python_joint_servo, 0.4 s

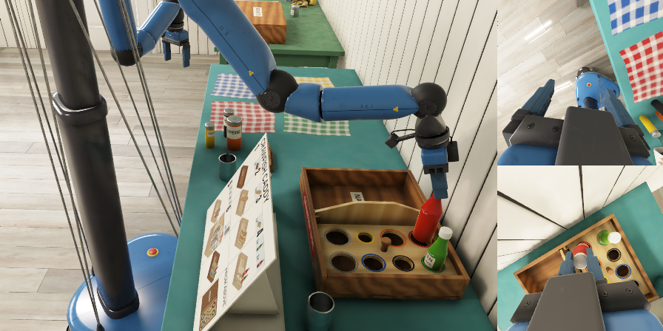R joints 52 35 68 -1 -81 3, 469 -721 213, 22 -30 -93, -82 -57 -1, 25. L joints 32 0 113 0 -113 -15, 370 400 167, 0 0 -100, 30 -95 0, 94. Torso joints 801. Base. Camera -358 -1095 799, 49 66 -57, 82 -57 4
right.servo_j([0.911, 0.602, 1.190, -0.013, -1.408, 0.051])
right.gripper.move(0.025)
left.servo_j([0.567, -0.002, 1.969, -0.001, -1.969, -0.266])
left.gripper.move(0.094)
torso.move(0.801)
base.move(0.000, 0.000, 0.000)

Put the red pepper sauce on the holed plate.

right.servo_j([0.910, 0.595, 1.192, -0.021, -1.401, 0.050])
right.gripper.move(0.000)
left.servo_j([0.568, -0.002, 1.969, 0.000, -1.968, -0.267])
